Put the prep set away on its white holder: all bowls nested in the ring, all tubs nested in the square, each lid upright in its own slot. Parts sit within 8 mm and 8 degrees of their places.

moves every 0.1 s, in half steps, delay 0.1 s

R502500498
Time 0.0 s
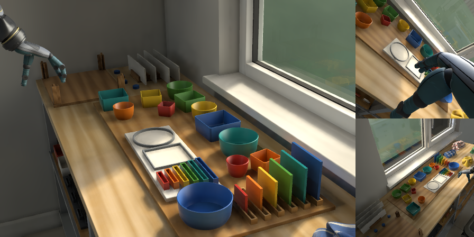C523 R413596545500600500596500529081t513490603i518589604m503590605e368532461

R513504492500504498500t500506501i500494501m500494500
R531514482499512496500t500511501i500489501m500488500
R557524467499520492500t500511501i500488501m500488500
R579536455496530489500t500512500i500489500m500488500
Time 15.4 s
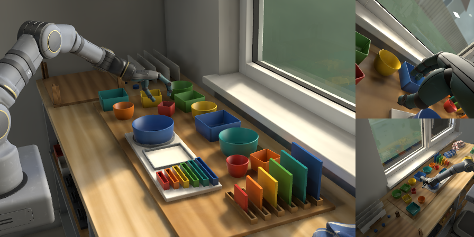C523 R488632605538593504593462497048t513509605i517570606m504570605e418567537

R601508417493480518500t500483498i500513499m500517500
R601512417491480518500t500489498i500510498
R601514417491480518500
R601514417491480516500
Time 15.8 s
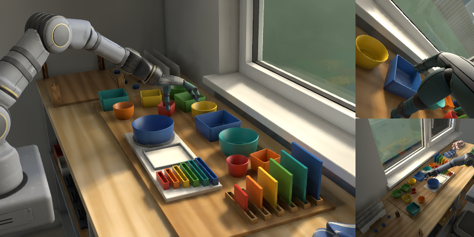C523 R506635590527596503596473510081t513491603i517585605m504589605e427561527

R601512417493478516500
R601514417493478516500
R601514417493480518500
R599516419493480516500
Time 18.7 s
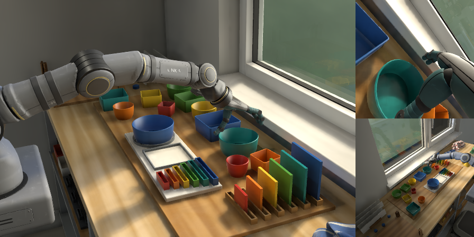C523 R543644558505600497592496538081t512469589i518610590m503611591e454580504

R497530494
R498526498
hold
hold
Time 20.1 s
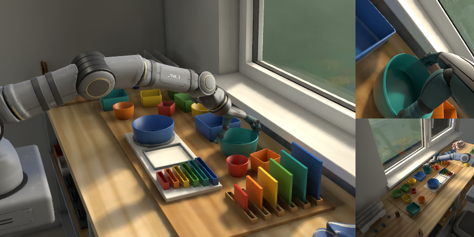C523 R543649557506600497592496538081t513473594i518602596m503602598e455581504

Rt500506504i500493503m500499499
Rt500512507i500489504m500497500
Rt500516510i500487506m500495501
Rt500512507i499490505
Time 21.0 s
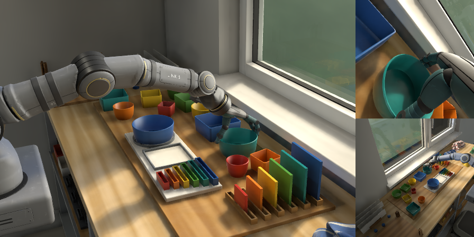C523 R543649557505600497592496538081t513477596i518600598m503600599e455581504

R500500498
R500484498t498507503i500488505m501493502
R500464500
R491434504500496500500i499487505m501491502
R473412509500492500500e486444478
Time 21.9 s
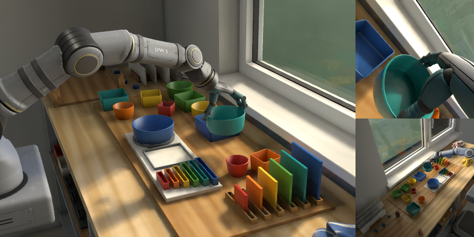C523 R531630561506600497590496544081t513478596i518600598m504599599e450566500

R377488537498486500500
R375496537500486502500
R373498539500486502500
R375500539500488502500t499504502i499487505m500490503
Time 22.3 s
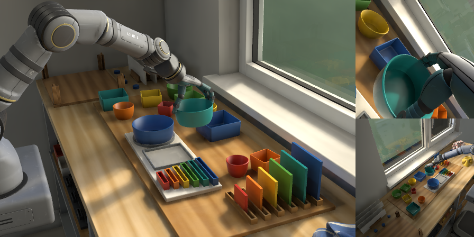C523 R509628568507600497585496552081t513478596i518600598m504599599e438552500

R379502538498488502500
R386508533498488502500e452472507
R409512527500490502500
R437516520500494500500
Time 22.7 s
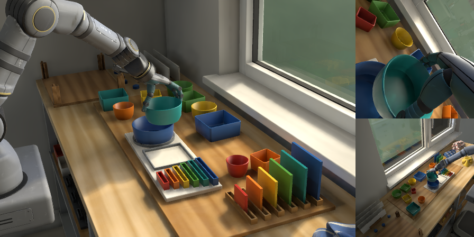C523 R487629575506600497581496559081t514477596i518599598m503599600e427544502

R465512510
hold
R498500498500500502500
R502500498
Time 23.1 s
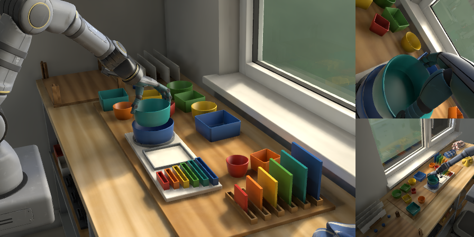C523 R481631577507600497580496560081t514477597i518599598m503599600e424543504

hold
Rt497505502i499487505m501490502
hold
hold
R502500498500500502500
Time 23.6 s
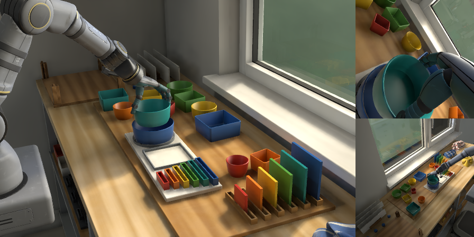C523 R481631577506600498580497560081t513477597i518599598m503599600e424543503

R504508497
R504520497
R502532498
R500538498
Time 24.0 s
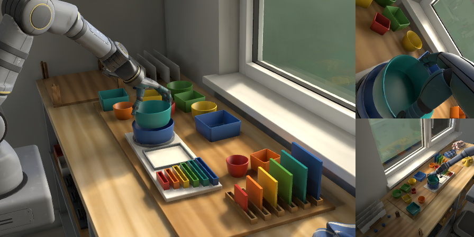C523 R481633577505600498580497560081t513478597i518599598m504599600e425544504

R500540498
R500538498
R500528500
R500514500i499486505
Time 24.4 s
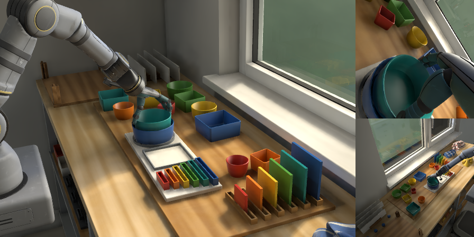C523 R481640577505600498580497560081t513478597i518599598m504599600e426546507

R502504498
hold
hold
hold
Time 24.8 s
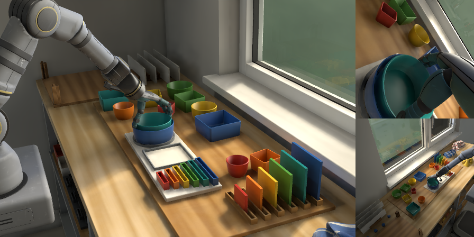C523 R481642577505600498580497560081t513478597i518599598m504599600e426546508

Rt499502501i499493503m501495501
R500498500500502500500t501500500i500500501m500500501
Rt500499499i500501499m500501499
R502496498t498498499i500501499m500501499
R503482493t499497498i500502498m500502498
R505468485t500495496i500507495m500507494
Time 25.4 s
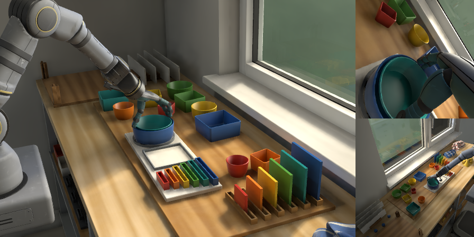C523 R481642577505600498580497559081t513477596i518600598m504600599e426546509

R517464460m500507495
R530470431t500497497
R537480414
R538488410i499500499
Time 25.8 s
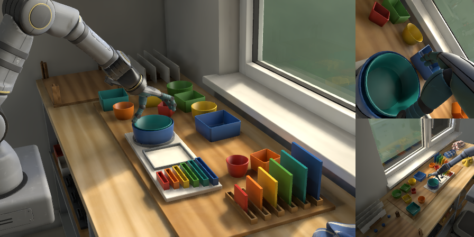C523 R483636571505600498580497559081t513472592i518607593m504607594e425543503

R531492425
R524496443
R513498469
R507500484
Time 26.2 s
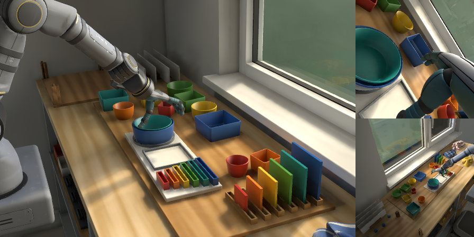C523 R489634556505600498580497559081t513471592i518607592m504607594e424540495

hold
hold
hold
B500502500
B500507500
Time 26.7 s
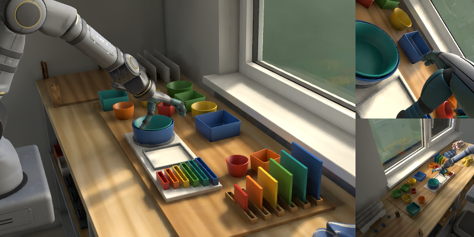C523 R490634555505600498580497559081t513471592i518607592m504607594e424540494

B500515500
B500524500
B500532501
B500540501
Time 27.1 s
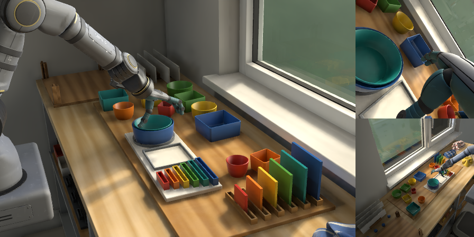C523 R488634560505600498580497559081t513471592i518607592m504607594e422540500

B500547500
B500553500
B500558501
B499562501
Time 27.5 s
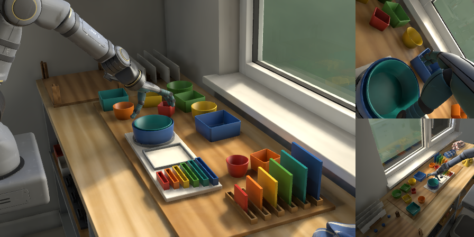C523 R481634578505600498580497560081t513471592i518607592m504607594e414540518

B499566501
B500570501
B500572500
B500572500
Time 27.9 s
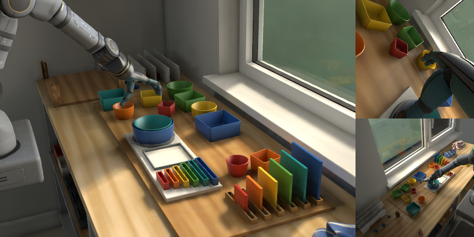C523 R470634604505600498580497560081t513471592i518607592m504607594e404540544

B500572501
B500571501
B500569501
B500566501
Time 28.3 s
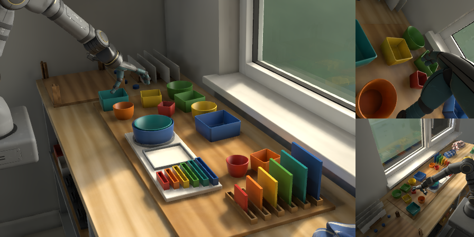C523 R458634633505600498580497560081t513471592i518607592m504607594e392540572

B500563500
B500558500
B499552501
R502498498 B499545501
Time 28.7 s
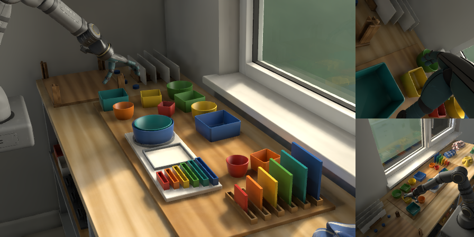C523 R448635658505600498580497560081t513471592i518607592m504607594e382540597

B500538500
B500531500
B500523500
B500515500
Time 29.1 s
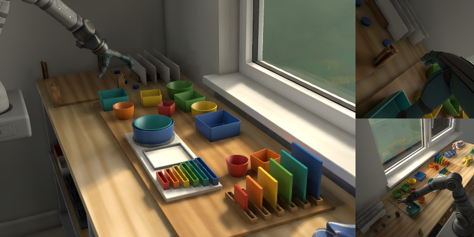C523 R441634674505600498580497560081t513471592i518607592m504607594e376540613

hold
hold
hold
hold
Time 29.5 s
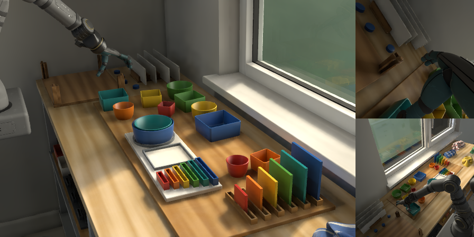C523 R440634677505600498580497560081t513471592i518607592m504607594e374540616

hold
R526502497500504500500t500505504i500497503m500495503
R554506496500506500500
R589512496500512500500i500496503m500496503
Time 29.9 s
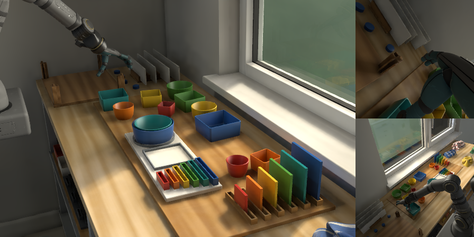C523 R441634677505600498580497560081t513472592i518606592m504607594e375541616

R611516496500514500500t500501500i500499500m500499500
R625516493500516500500t500504502i500497501m500499500
R631516492500516500500t500501500i500499501
R631516494500518498500i500498501m500499501
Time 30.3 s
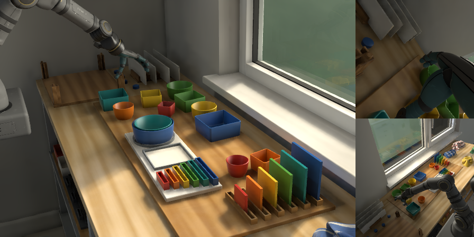C523 R459637677504600497585498553081t513476595i517603595m504603596e388549617

R631518496502518498500t500504503i500496503m500497502
R629516495502516498500t500509505i500493504m500495502
R625516493502516498500i500493504
R603512495500512498500t500495497i500503498m500502499
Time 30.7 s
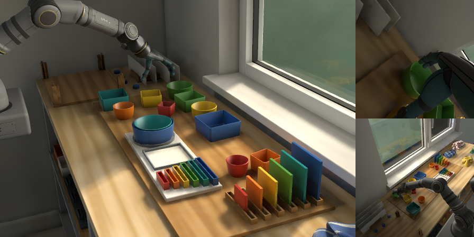C523 R483640676503600497590498543081t513480598i517599598m504600598e401566619

R577510498500508498500t500492496m500504499
R544506498t500492496
hold
Rm500501500
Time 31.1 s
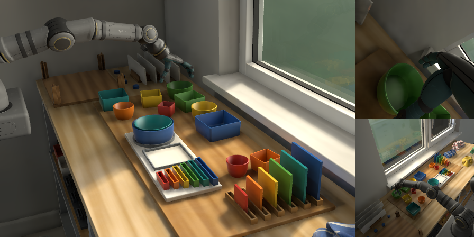C523 R499643675503600496592499538081t513477596i517601596m504602597e407585625

hold
hold
R504510497500502498500
R505522495
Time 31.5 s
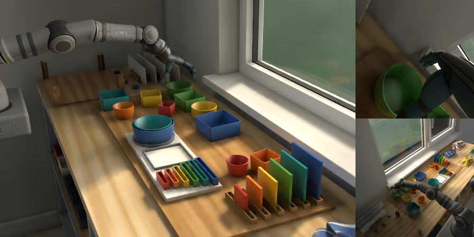C523 R500643675504600496592498538081t513476596i517602596m504603597e407586626

R505530495500502498500
R504528497
R502520498
hold
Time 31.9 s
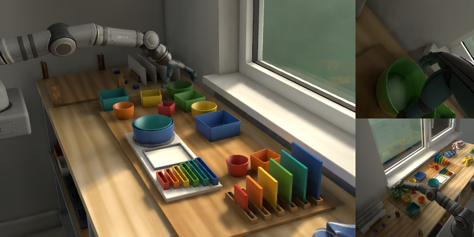C523 R500648674505600496593497537081t513476596i517602596m504603597e407589626

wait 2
Rt500502501i500500501m500497502
Rt500505503i500497502m500495503
Ri500497503m500495504
Ri500495503m500495503
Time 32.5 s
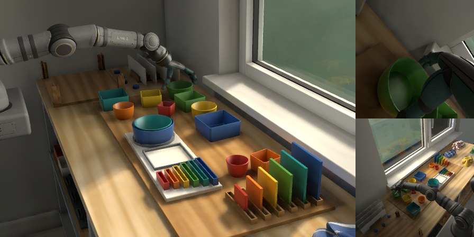C523 R500649674505600496593497537081t513478597i517602596m504601599e407589626

Rt500502501i500496503m500495503
Ri500494504m500494503
Rt500502501m500495503
Rt500502502i500494504m500495503
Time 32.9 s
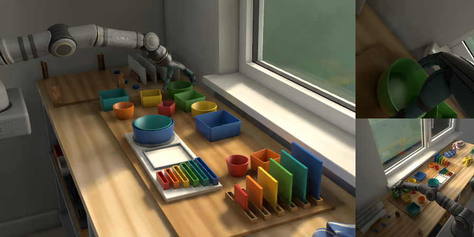C523 R500649674505600496593497537081t513482599i517597600m504595603e407589626

Rt500503502i500492504m500495502
Rt500501500i500495502m500499500
Rt500507502i500493502m500498500
Rt500513504i500491503m500497500
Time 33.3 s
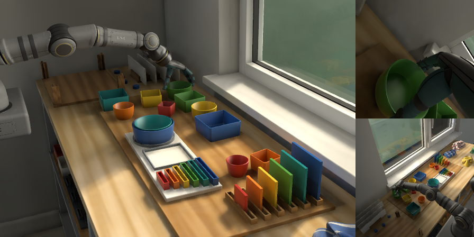C523 R500649674505600496593497537081t513481600i517592603m504591605e407589626

Rt500514504i500490503m500495500
Rt500514504i500487504m500493501
R500498500
R500484500m500491502
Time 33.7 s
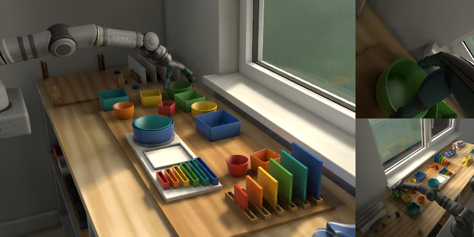C523 R500649674505600496593497537081t513485601i518593603m504592604e407589626

R500464498500502500500m500492502
R498434488500508500500
R495416472500514500500
R490412445500522500500e484414458
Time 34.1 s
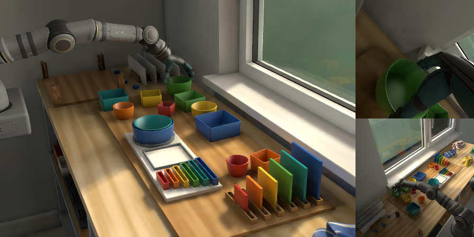C523 R500641673505600496594497534081t513485601i518593603m504591605e407586626

R485422415500526500500
R479446394500526500500
R476468380500526500500
R475486374500528502500
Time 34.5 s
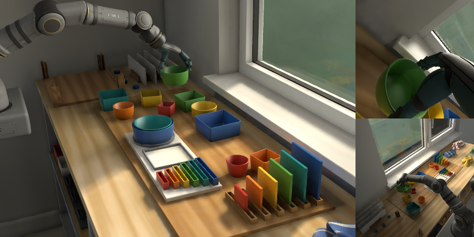C523 R497628658505600495598496519081t514485601i518593603m504592605e403569617

R475494372500528502500
R475498374500528502500t498512503
R477498374500526500500
R477498374500526500500
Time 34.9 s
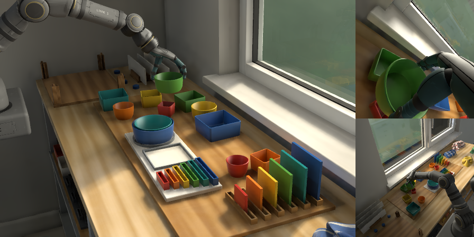C523 R492627634504600495600497501081t513485601i518593603m504591605e396556608

R477498374500528500500
R475498376500528502500e473476464
R475498376500528502500
R475500374498526502500
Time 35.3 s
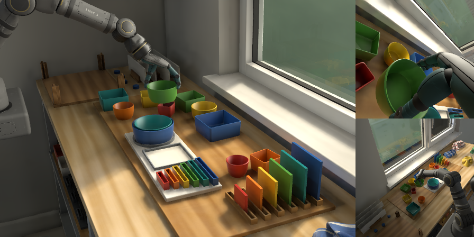C523 R487627611503600495599496484081t513485601i518593603m504591605e390550602

R477500376498526500500
R478502380500526500500
R480506388500524500500
R482512410500518502500
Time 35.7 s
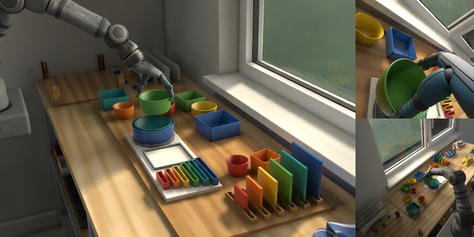C523 R483627588502600495594497467081t513485601i518593603m504591605e386547596

R489516437500512500500
R494512467
R497506486498502500500
hold
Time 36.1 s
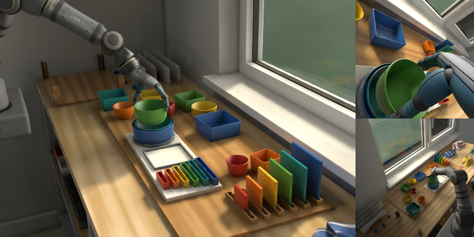C523 R480630577501600495592497461081t513485601i518593603m504591605e385548593

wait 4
R500500502
hold
hold
R500498502
hold
hold
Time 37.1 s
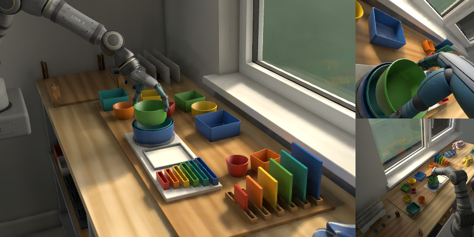C523 R480630577501600494592497461081t513485601i518593603m504591605e385548593

R504498499502500502500t499511502i499486504
R508500497
R508512497
R504524497
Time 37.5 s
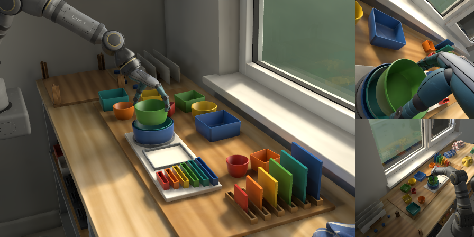C523 R481630577500600495592498461081t513486601i517593603m504592605e386548593

R500536500
R500538500
R500538502
R500532500
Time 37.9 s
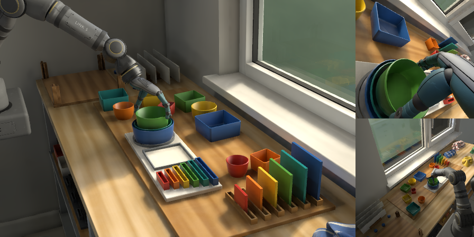C523 R481636577500600495592498461081t513486601i517593603m504592605e388550593

R498520500
hold
R500502500
hold
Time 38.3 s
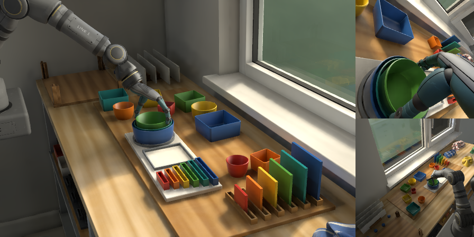C523 R481640577500600495592498461081t513486601i517593603m504592605e390552594

Ri500485505m501491501
Rt499507502i500489504m500493501
R500498500500502500500t500502501i500496502m500498501
Rt500499500i499500500m500501500
Rt500500499i500502499m500502499
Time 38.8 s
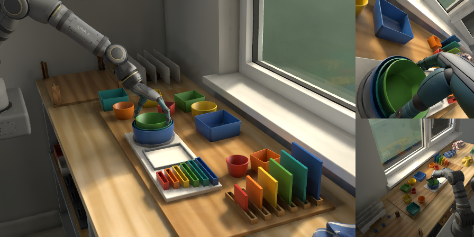C523 R481640577500600495592498460081t513484601i518593603m504592605e390552594

R500498500t500499499i500503498m500502498
R500486500t498499499i500503498m500503498
R500474500t500495497i500510494m500507495
R500462500t501495497i500508495m500508495
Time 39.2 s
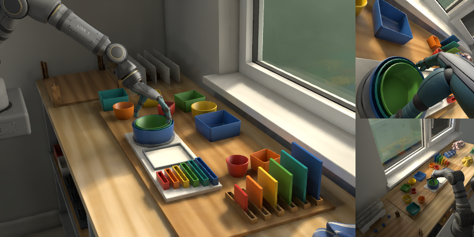C523 R481639577500600495592498460081t512482599i517593602m504595603e390551594

R500460500t499497498i500506495m500506496
R500470500t500499499m500502498e488492490
hold
hold
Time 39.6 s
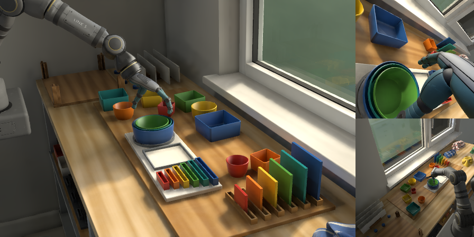C523 R481633577500600495592498460081t512479597i517599598m504601599e387549593

hold
hold
B500497500
B500489500
B500477500
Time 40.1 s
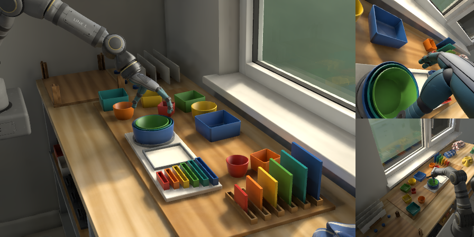C523 R481632577500600495592498460081t513479597i517600597m504601599e387549592

B500465500
R503502495 B500454500
B500446500
B500439500
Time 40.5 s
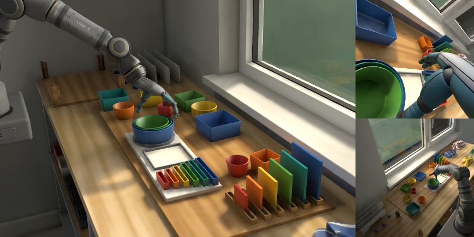C523 R486632564500600495592498460081t513479597i517600597m504601599e392549579

B501435500
B501434500
B500436500
B500440500
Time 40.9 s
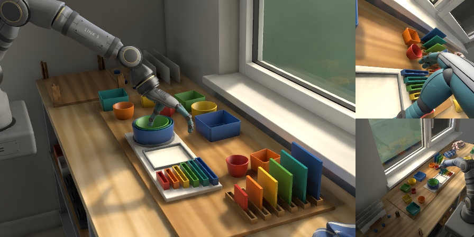C523 R497633539500600495592498460081t513479597i517600597m504601599e403549555

B500446500
B500454500
B500465500
B500476500
